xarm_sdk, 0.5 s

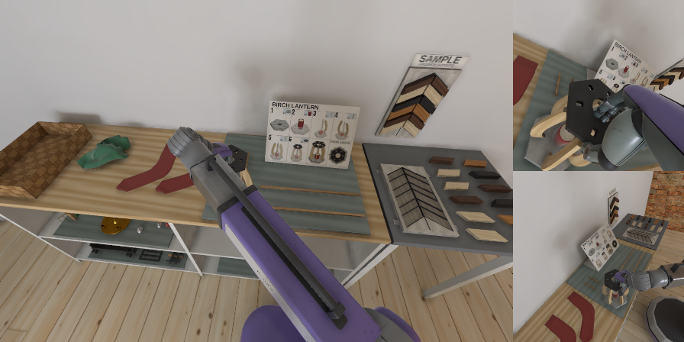R 552 376 267, 1 -2 -100, 88 -47 2, 41, tips 16 19 122, 23 74 123, 7 74 123, -7 28 64, -17 31 57. Base. Head 7 49. Camera 34 182 852, 66 8 -75, 12 -99 0
arm.set_servo_cartesian([551.9, 376.1, 266.6, 179.1, 0.5, 61.8])
arm.set_gripper_position(370)
arm.move_thumb(15.7, 18.6, 121.9)
arm.move_index(23.0, 74.2, 123.2)
arm.move_middle(6.5, 74.1, 123.0)
arm.move_ring(-7.5, 28.5, 64.4)
arm.move_little(-16.5, 30.9, 56.7)
base.move(0.0, 0.0, 0.0)
head.move(6.7, 48.7)

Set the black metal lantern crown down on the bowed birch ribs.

arm.set_servo_cartesian([551.5, 376.2, 256.8, 178.4, 0.7, 62.5])
arm.set_gripper_position(237)
arm.move_thumb(19.0, 49.2, 112.6)
arm.move_index(21.7, 56.6, 120.0)
arm.move_middle(5.8, 59.0, 118.0)
arm.move_ring(-7.7, 28.3, 63.5)
arm.move_little(-15.8, 31.1, 57.5)
